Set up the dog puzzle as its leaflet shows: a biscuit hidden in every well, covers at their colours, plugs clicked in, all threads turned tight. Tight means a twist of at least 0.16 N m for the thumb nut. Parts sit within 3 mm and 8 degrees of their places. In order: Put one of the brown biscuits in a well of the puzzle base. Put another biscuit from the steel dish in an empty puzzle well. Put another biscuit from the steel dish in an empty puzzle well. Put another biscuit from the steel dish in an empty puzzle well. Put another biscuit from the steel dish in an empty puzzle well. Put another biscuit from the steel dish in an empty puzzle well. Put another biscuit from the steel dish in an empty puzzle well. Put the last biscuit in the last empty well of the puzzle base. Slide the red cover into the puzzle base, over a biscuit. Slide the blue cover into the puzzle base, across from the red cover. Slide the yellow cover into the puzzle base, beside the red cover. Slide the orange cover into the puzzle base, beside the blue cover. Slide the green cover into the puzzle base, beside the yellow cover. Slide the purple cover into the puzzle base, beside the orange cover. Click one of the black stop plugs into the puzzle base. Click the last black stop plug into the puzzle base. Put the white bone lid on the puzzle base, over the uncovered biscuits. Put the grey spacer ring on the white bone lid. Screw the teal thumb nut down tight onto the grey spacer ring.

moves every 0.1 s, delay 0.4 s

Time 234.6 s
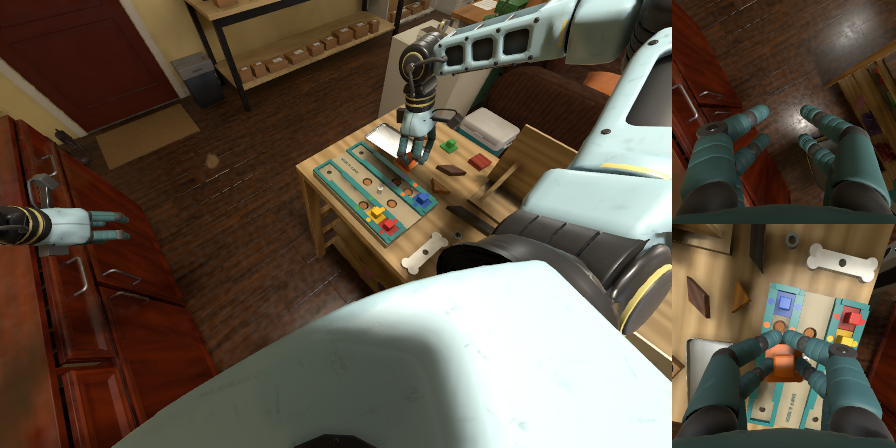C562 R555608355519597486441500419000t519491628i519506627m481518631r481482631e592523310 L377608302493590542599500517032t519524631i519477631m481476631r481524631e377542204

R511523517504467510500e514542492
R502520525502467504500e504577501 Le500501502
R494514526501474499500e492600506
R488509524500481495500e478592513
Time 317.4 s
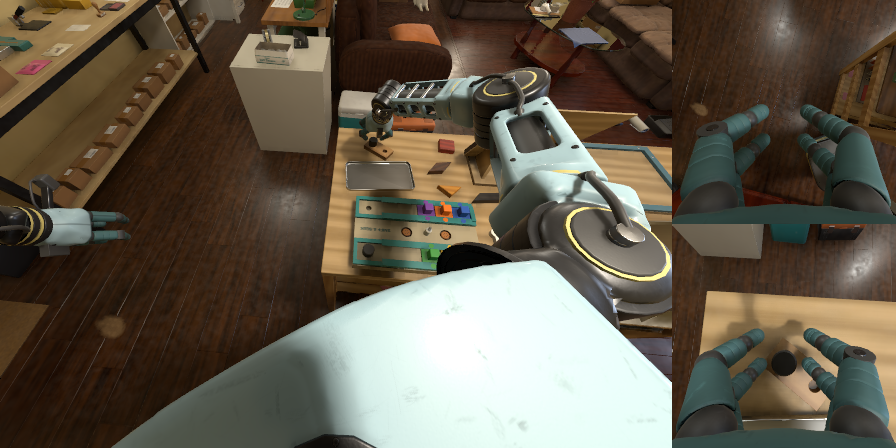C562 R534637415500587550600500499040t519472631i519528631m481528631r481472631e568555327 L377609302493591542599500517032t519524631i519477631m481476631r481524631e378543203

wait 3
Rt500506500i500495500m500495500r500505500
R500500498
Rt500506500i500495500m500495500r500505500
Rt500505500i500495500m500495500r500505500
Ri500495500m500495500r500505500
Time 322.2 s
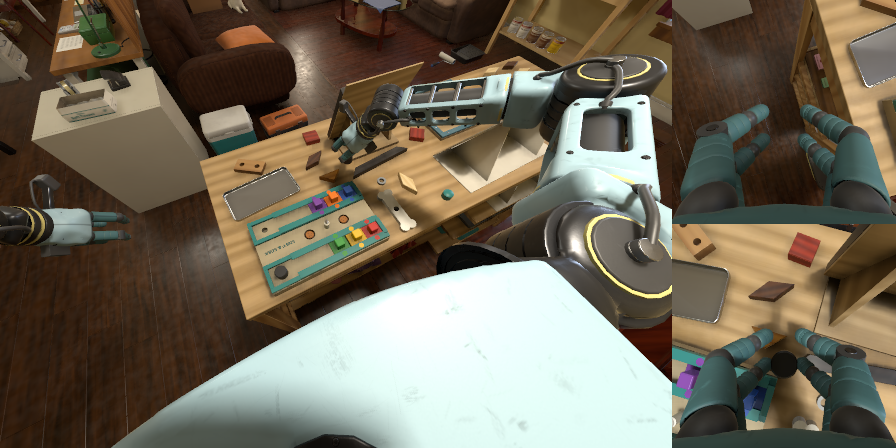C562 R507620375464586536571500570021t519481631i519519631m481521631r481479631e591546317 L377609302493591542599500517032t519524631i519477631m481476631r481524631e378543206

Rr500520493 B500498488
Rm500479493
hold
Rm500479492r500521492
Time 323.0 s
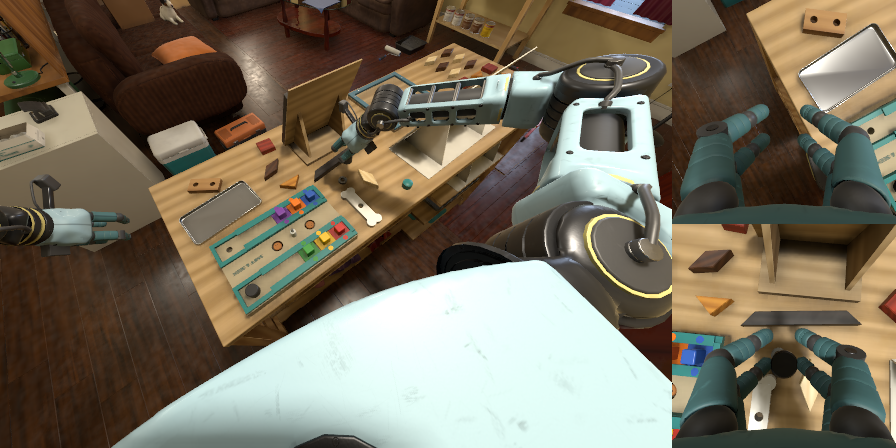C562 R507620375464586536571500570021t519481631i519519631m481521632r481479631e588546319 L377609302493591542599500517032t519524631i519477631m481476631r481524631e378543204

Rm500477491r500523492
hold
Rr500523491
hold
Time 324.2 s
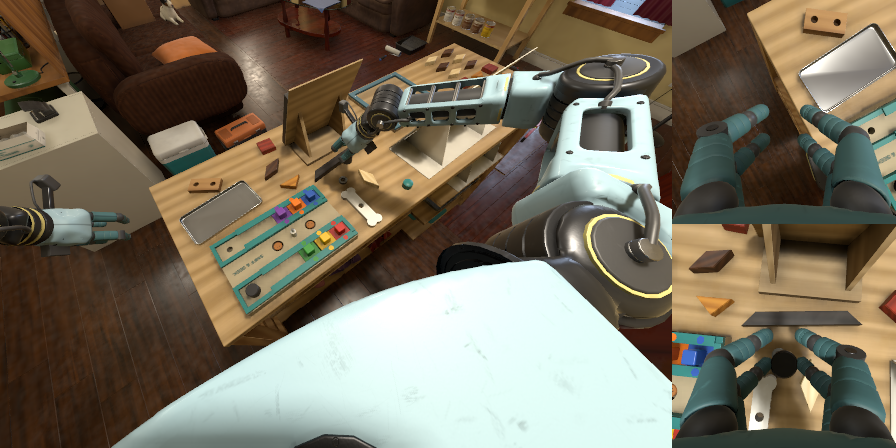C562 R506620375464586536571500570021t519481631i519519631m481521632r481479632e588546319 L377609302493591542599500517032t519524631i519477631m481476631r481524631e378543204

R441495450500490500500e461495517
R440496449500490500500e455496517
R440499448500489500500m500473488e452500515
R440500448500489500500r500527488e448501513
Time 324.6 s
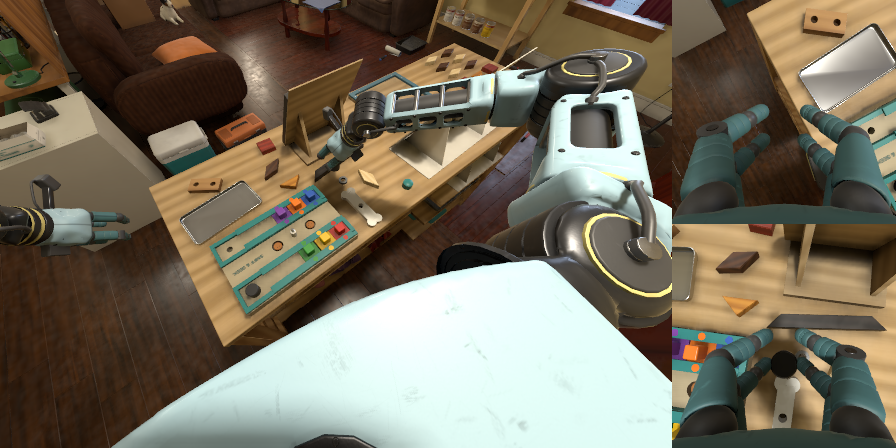C562 R492619364463586534567500574021t519481631i519519631m481521632r481479632e580545323 L377609302493591542599500517032t519524631i519477631m481476631r481524631e378543204

R440503448500488501500e445505510
R441505448499488501500e443507506
R441509448499488501500r500528488e440509502
R442511448500489500500m500472487r500528487e437511496
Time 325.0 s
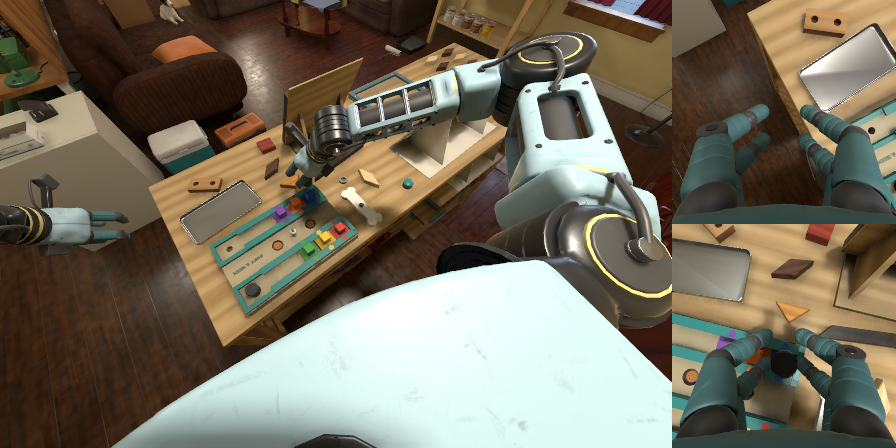C562 R472617347459587529558499582021t519481631i519519631m481521631r481479632e564544328 L377608302493591542599500517032t519524631i519477631m481476631r481524631e378542203

R442512449500490501500e438511492
R442513450500490501500e437514486
R447513454500491501500
R454513460500493501500m500471487r500529487
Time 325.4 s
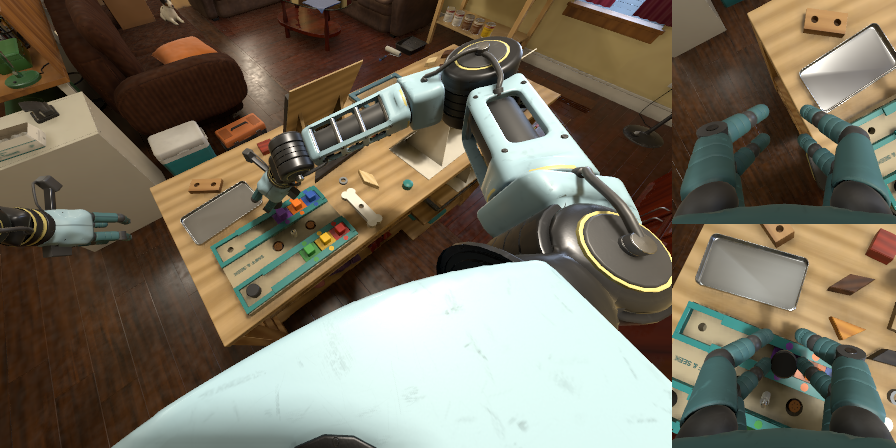C562 R452621329456587523546500589021t519481631i519519631m481521631r481479632e544547330 L377609302493591542599500517032t519524631i519477631m481476631r481524631e378543204

R466514469500495501500m500471486
R477515479500496501500r500529486
R488512489
Rm500470486r500530486
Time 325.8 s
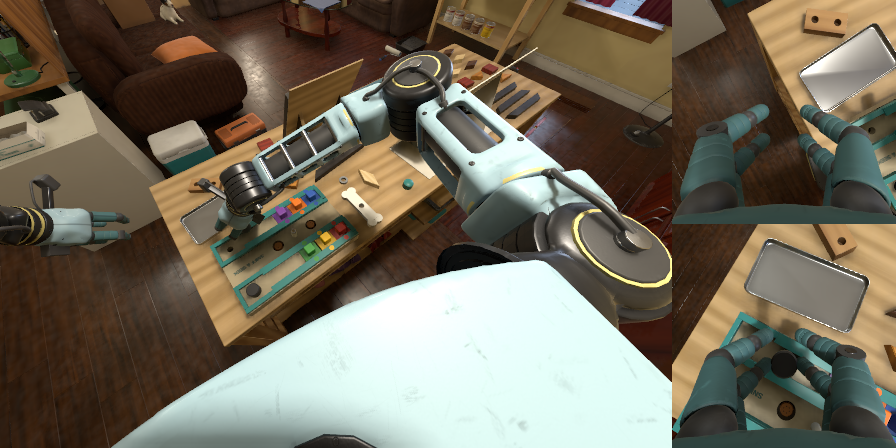C562 R433626313454587518536500593021t519481631i519519631m481521631r481479631e525552324 L377610302493591542599500517032t519524631i519477631m481476631r481524631e379543204

R500502498
R501500499
Rm500470485r500530485
Rm500469485
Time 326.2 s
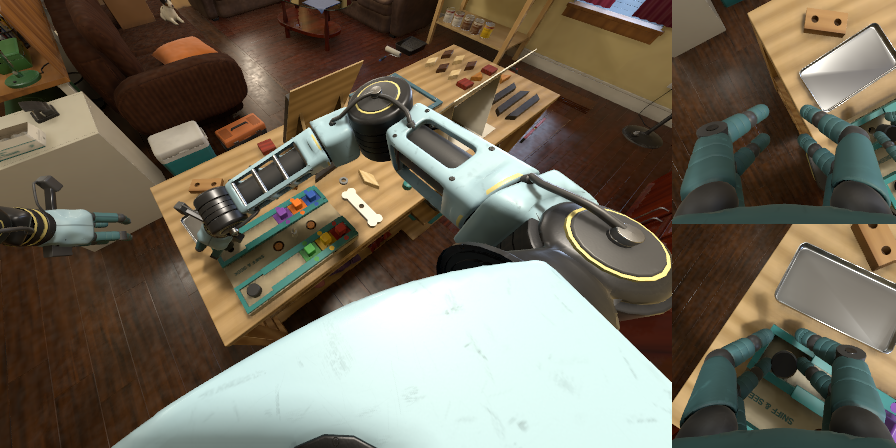C562 R425630306453587516532500595021t519481631i519519631m481521631r481479631e519556321 L377610302493591542599500517032t519524631i519477631m481476631r481524631e379543204

Rr500531485
hold
hold
Rm500468484
Rr500532484
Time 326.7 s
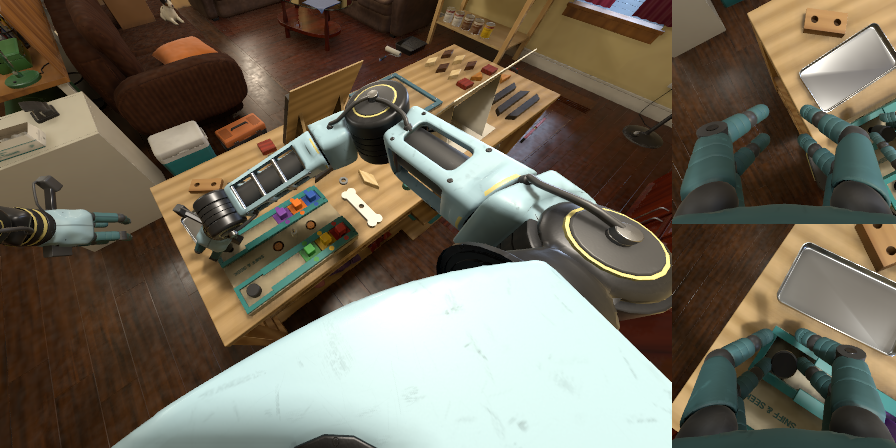C562 R424631306453587516532500595021t519481631i519519631m481521631r481479631e518556321 L377610302493591542599500517032t519524631i519477631m481476631r481524631e379543204

R502499500
R503499500
hold
Rm500467483
Rr500533483
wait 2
R501504499m500466483
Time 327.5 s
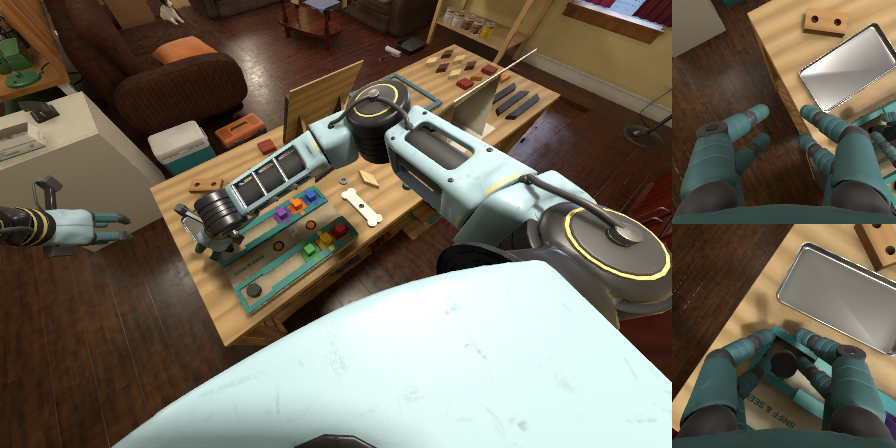C562 R425631306453587516532500595021t519481631i519519631m481521631r481480631e519556321 L377610302493591542599500517032t519524631i519477631m481476631r481524631e379543204

R502508498m500466482
R502509498r500534483
R502508499r500534482
R502507499
R502506499m500465482
R502506499m500465481r500534482
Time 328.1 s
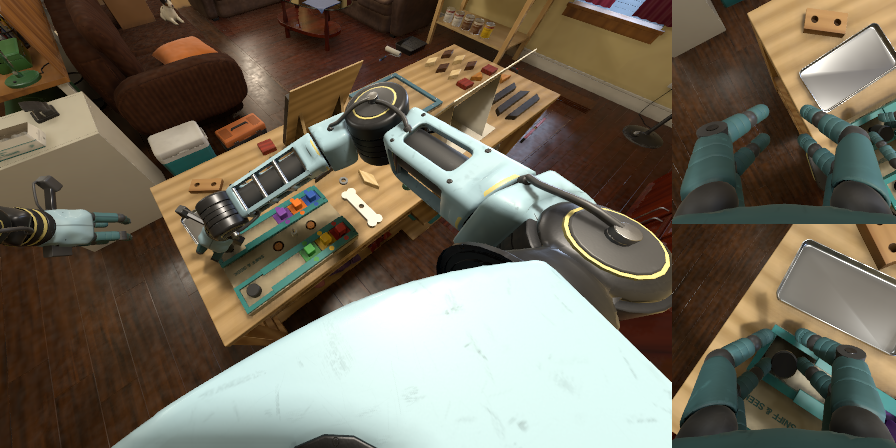C562 R425633306453587516532500595021t519481631i519519631m481521631r481480631e518557321 L377610302493591542599500517032t519524631i519477631m481476631r481524631e379543204

R501506499
R501507499
R501507499m500464481r500535482
R501508499
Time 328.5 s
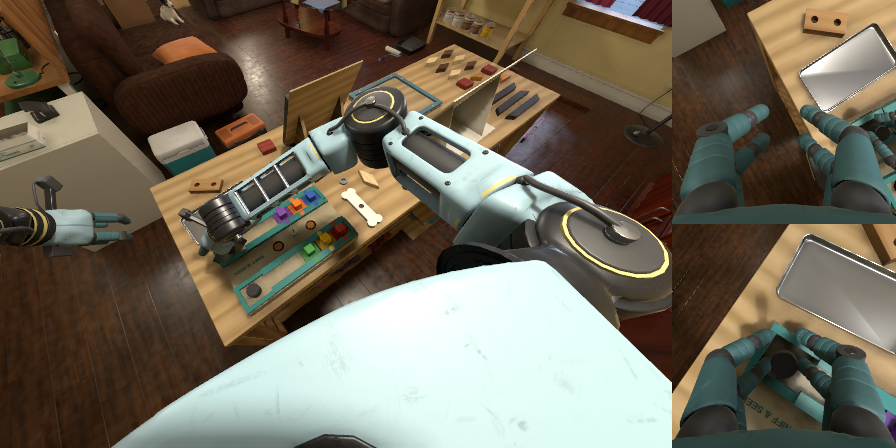C562 R425635306453587516532500595021t519481631i519519631m481521631r481480631e518558320 L377610302493590542599500517032t519524631i519477631m481476631r481524631e378543204

R501509500
Rr500535481
R501505499m500463480
R501502499
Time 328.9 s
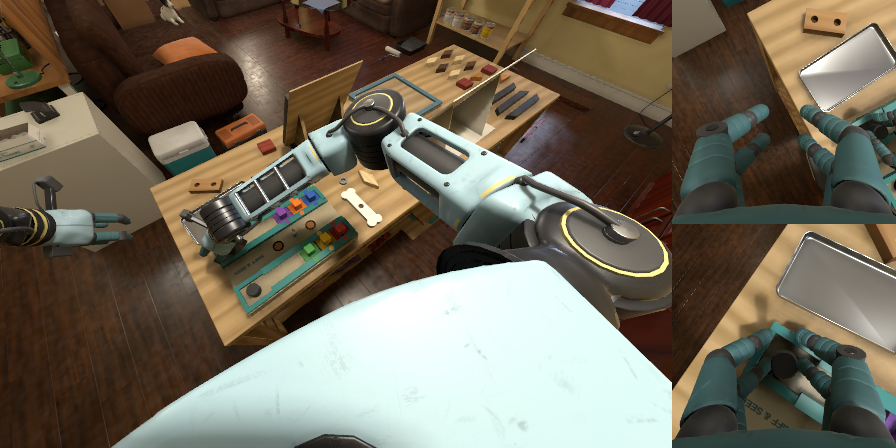C562 R424636306453587516532499595021t519481631i519519631m481521631r481480631e517559320 L377610302493590542599500517032t519524631i519477631m481476631r481524631e378543204

R501499499
R501498499r500536481
R501497499
Rm500462479
R502497499
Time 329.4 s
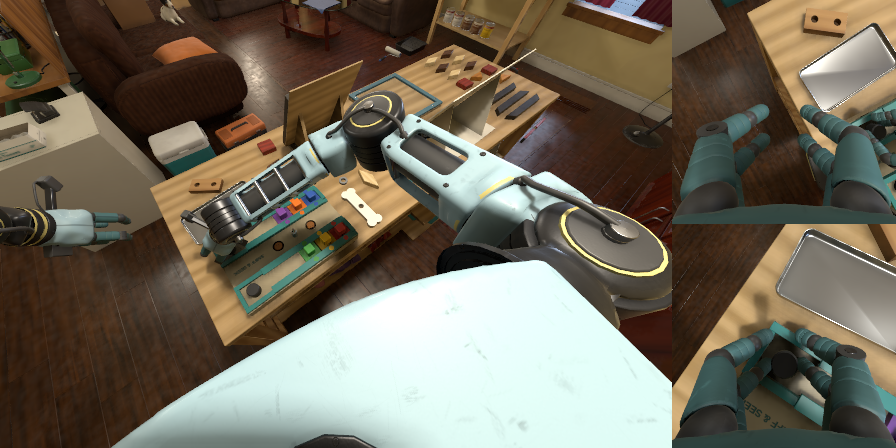C562 R424636306453587516532500595021t519481631i519519631m481521631r481480631e517559320 L377610302493590542599500517032t519524631i519477631m481476631r481524631e378543204

hold
hold
Rr500537480
hold
Rt500491500i500509500m500470484r500529484
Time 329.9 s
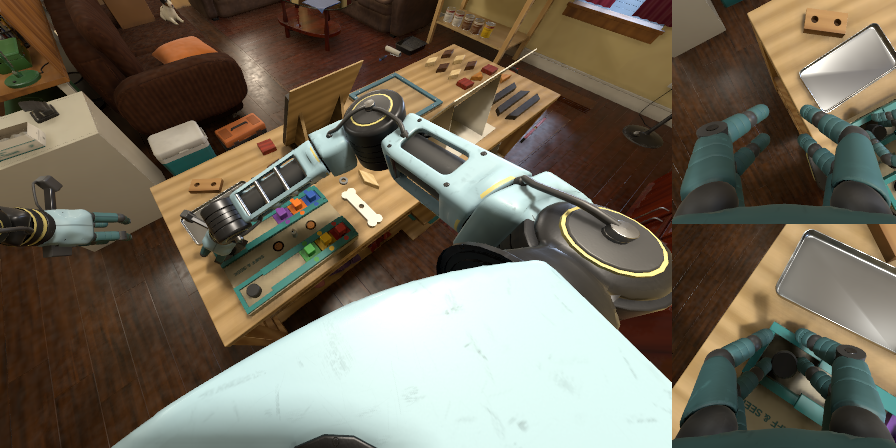C562 R425636306453587516532500595021t519481631i519519631m481521631r481480631e518559320 L377610302493591542599500517032t519524631i519477631m481476631r481524631e379543204

R501498499m500472484r500528485
R501499499t500493500m500473485r500526485
Rm500474486r500525486
R502498499m500475487r500524487
Rm500476488r500522488
Rm500477489r500521489
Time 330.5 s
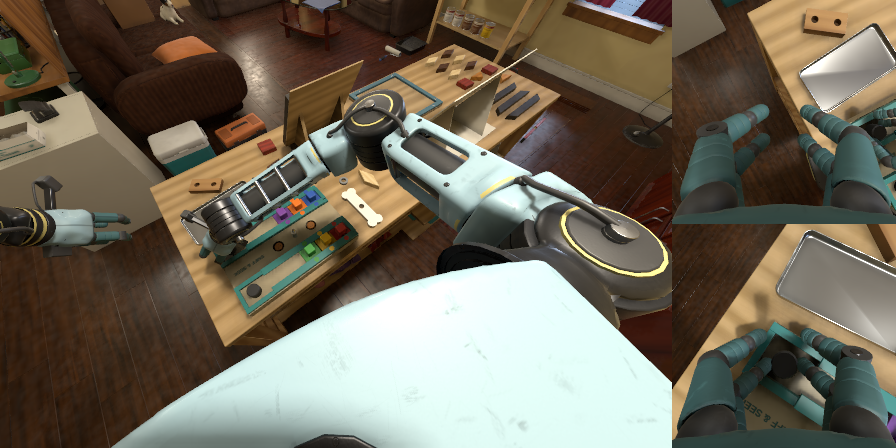C562 R425636306453587516532500595037t519473631i519527631m481521631r481480631e518559320 L377610302493591542599500517032t519524631i519477631m481476631r481524631e379543204

Rm500478490r500520491
Rm500480491r500519492
Rm500481491r500518492
Rm500482492r500517493
Rm500483493r500516494
R503498498m500484494r500514495
Rm500485494r500513495
Rm500486495r500512496
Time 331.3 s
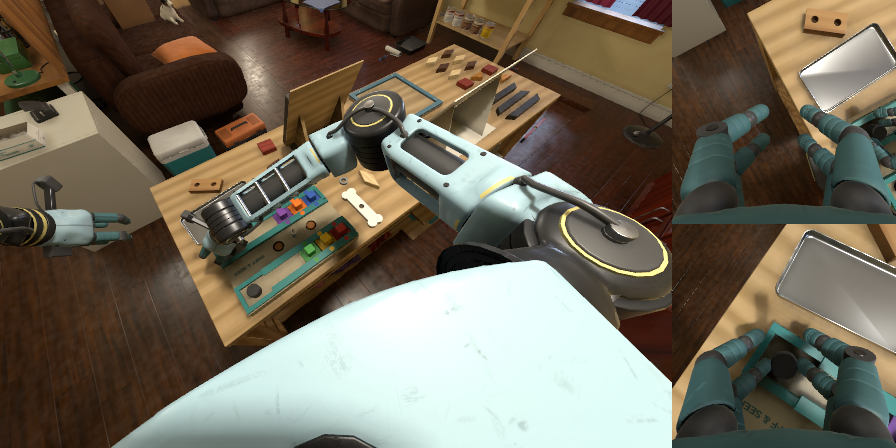C562 R425636306452586516532500595039t519472631i519528631m481521630r481479629e518559320 L377610302493591542599500517032t519524631i519477631m481476631r481524631e379543203

Rm500487495r500511497
Rm500488496r500509497
Rm500489497r500508498
Rm500491497r500507498
Rm500492497r500506498
Rm500493498r500505499
Rm500494498r500503499
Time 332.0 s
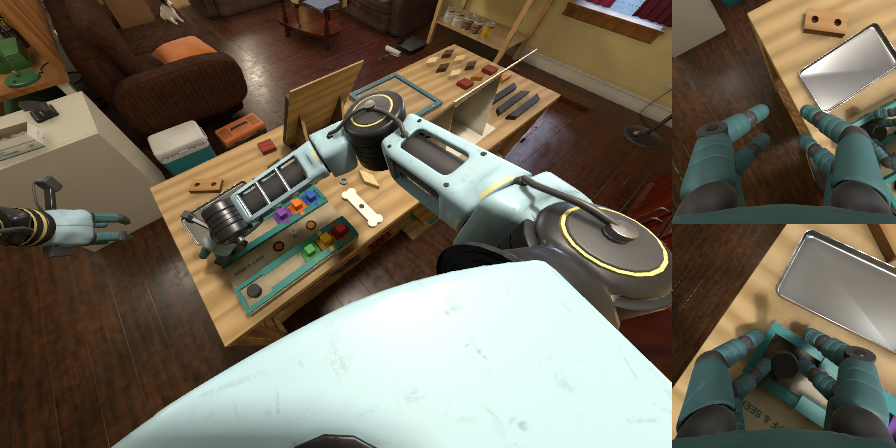C562 R425636305452586516532500595039t519472631i519528631m481522630r481478630e518559320 L377610302493591542599500517032t519524631i519477631m481476631r481524631e379543203

R503498499499500499500r500502500
Rm500495499r500501500
R502499500m500496499r500501500
Rm500498500r500499500
Rm500499500r500498500
R502499499r500498500
Rm500501500r500497500
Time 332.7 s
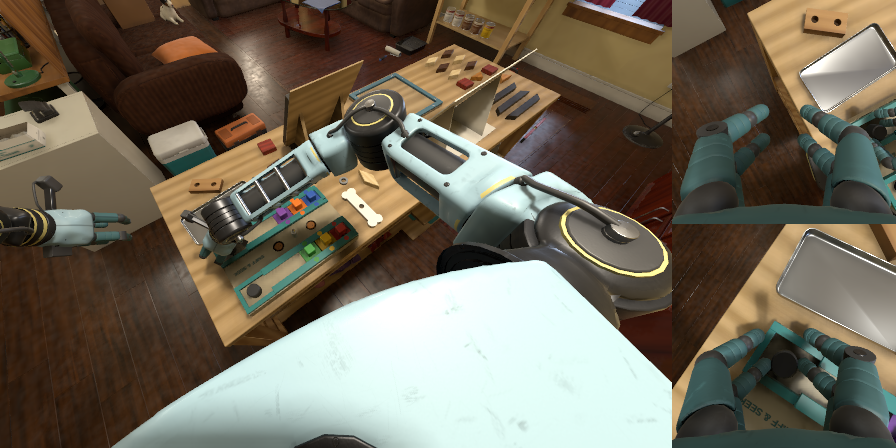C562 R425636306453587515532500595039t519472631i519528631m481522630r481477630e518559320 L377610302493591542599500517032t519524631i519477631m481476631r481524631e379543204

Rr500496501
Rm500502501
Rt500497500i500503500m500506501r500495501
R501497500m500506501
R502494500i500502500
R503485500m500503500
